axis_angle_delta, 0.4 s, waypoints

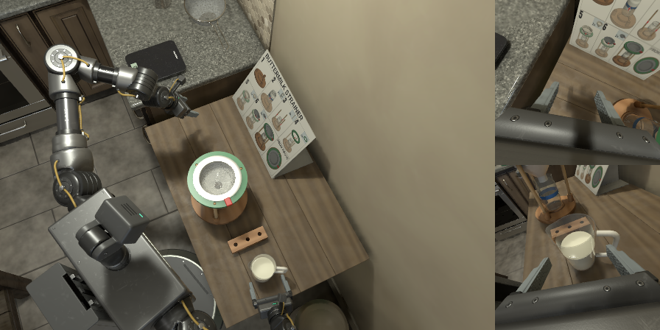R 348 -273 108, 40 75 -53, 88 -47 0, 104. L 543 383 237, 53 -4 -84, -9 -100 0, 68. Base. Camera 147 -336 1592, 27 27 -92, 75 -66 3

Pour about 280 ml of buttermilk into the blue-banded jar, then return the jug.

right position: 2.1 4.0 -2.7; rotation: 0.06 -0.70 -0.71 0.7
left position: 0.0 0.0 0.0
base: 0.0 0.0 0.0
